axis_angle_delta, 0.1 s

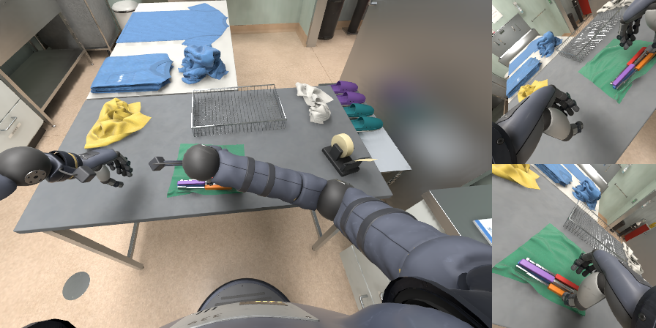R 477 63 909, 0 0 -100, 100 -8 0, 49, tips 15 15 124, 21 79 125, 4 79 125, -13 80 122, -27 82 109. L 470 311 931, -3 -9 -100, -94 34 0, 20, tips 15 -29 124, 21 -64 126, 4 -64 125, -12 -65 121, -28 -67 109. Base. Head -6 54. Camera 123 -7 1437, 58 -6 -81, -10 -99 0

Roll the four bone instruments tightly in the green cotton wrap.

right position: 0.0 1.2 -0.8; rotation: 0.71 0.15 -0.69 0.3; gripper: 4.9; thumb: 0.0 -0.1 0.0; index: 0.0 0.0 0.0; middle: 0.0 -0.1 0.0; ring: 0.0 0.0 0.0; little: 0.0 0.1 0.0
left position: 0.0 0.0 0.0; gripper: 2.0; thumb: 0.0 0.0 0.1; index: -0.1 0.1 -0.1; middle: 0.0 -0.1 0.0; ring: 0.0 0.0 0.0; little: 0.0 0.1 0.0
base: 0.0 0.0 0.0
head: -0.2 0.0
